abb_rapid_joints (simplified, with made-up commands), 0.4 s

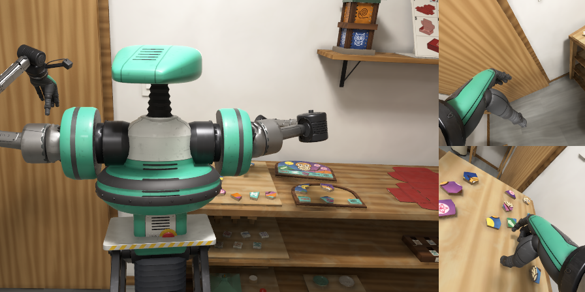R joints 111 72 -116 91 126 -52 -59, 518 -325 67, 0 1 -100, 48 88 1, 46, tips 15 5 124, 15 88 126, 6 43 74, -10 40 66, -21 39 60. L joints 90 88 -46 115 87 -88 27, 447 373 329, 1 0 -100, -100 0 -1, 96, tips 15 12 123, 21 -106 124, 4 -106 125, -13 -107 122, -28 -104 102. Torso joints 216. Base. Camera -942 15 681, 93 -17 -33, -16 -99 5
T_ROB_R: MoveAbsJ [111.3,72.4,-116.3,91.1,126.2,-51.5,-59.1], v10, fine, tool0;
T_ROB_R: g_MoveTo 45.9;
T_ROB_R: Set_thumb [14.8,5.0,124.2];
T_ROB_R: Set_index [14.8,88.3,125.6];
T_ROB_R: Set_middle [6.4,43.5,73.9];
T_ROB_R: Set_ring [-9.7,40.2,66.0];
T_ROB_R: Set_little [-21.5,38.9,59.9];
T_ROB_L: MoveAbsJ [89.8,87.7,-46.1,115.5,87.4,-88.1,27.2], v10, fine, tool0;
T_ROB_L: g_MoveTo 96.0;
T_ROB_L: Set_thumb [15.1,12.0,123.1];
T_ROB_L: Set_index [21.1,-105.7,124.2];
T_ROB_L: Set_middle [4.0,-106.2,125.3];
T_ROB_L: Set_ring [-12.5,-106.9,121.6];
T_ROB_L: Set_little [-28.1,-104.4,102.2];
Set_torso [216.2];
Set_base [0.0,0.0,0.0];

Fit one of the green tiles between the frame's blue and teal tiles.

T_ROB_R: MoveAbsJ [100.8,50.1,-108.8,68.7,137.3,-65.7,-85.3], v300, fine, tool0;
T_ROB_R: g_MoveTo 45.5;
T_ROB_R: Set_thumb [14.8,5.3,124.2];
T_ROB_R: Set_index [14.8,88.5,125.6];
T_ROB_R: Set_middle [6.4,43.3,73.9];
T_ROB_R: Set_ring [-9.7,40.3,66.1];
T_ROB_R: Set_little [-21.2,39.0,59.4];
T_ROB_L: MoveAbsJ [89.8,87.9,-46.1,115.6,87.5,-88.1,27.3], v10, fine, tool0;
